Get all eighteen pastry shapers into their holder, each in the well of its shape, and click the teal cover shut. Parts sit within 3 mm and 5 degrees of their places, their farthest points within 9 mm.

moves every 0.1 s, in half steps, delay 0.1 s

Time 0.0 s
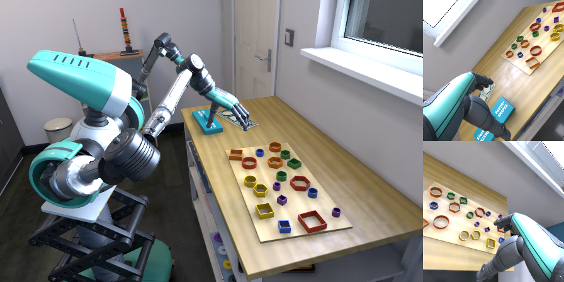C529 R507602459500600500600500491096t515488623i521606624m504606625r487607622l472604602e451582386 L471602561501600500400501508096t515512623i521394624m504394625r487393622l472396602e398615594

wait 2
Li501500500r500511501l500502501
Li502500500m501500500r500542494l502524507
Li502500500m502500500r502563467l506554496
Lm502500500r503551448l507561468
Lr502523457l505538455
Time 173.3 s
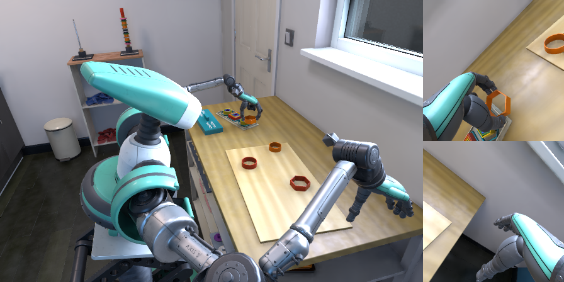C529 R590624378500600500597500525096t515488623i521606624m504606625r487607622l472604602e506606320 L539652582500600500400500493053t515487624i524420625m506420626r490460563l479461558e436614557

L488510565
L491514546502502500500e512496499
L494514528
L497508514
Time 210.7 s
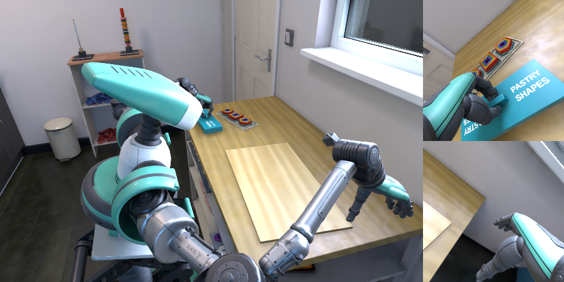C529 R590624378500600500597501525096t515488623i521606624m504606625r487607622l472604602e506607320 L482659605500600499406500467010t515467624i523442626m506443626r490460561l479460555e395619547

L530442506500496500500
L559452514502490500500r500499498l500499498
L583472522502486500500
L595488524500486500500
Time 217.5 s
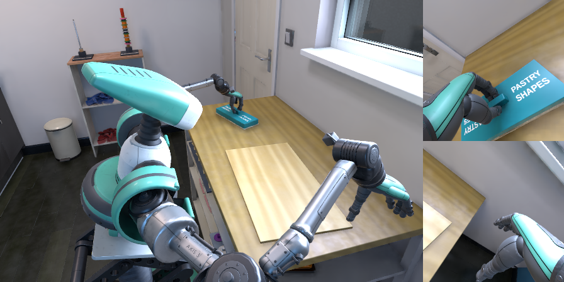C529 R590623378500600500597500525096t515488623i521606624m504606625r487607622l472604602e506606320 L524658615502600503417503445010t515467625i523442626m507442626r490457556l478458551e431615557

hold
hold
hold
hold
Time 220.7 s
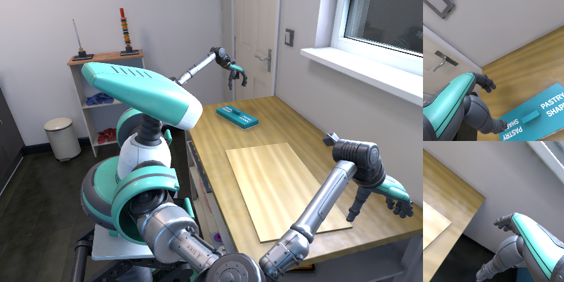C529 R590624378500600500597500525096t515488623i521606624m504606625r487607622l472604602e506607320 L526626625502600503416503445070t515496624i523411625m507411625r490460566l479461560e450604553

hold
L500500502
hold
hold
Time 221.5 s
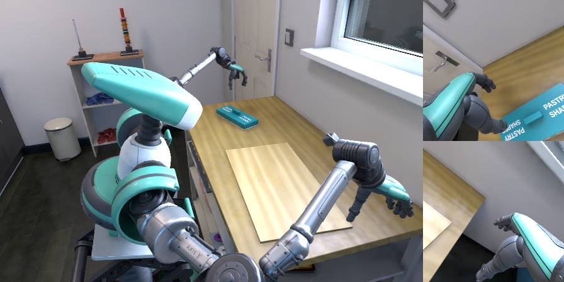C529 R590624378500600500597500525096t515488623i521606624m504606625r487607622l472604602e506607320 L526626626502600503417503445070t515496624i523411625m507411625r490460566l479461560e451604553

hold
hold
hold
hold
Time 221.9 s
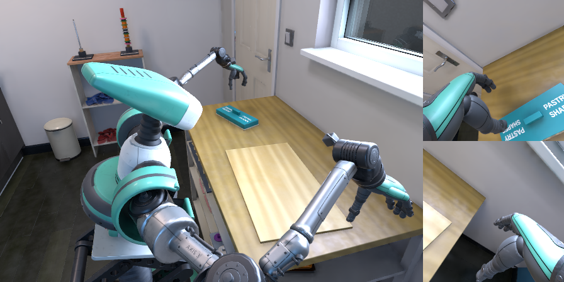C529 R590624378500600500597500525096t515488623i521606624m504606625r487607622l472604602e506607320 L526626626502600503417503445070t515496624i523411625m507411625r490460566l479461560e451604553

done
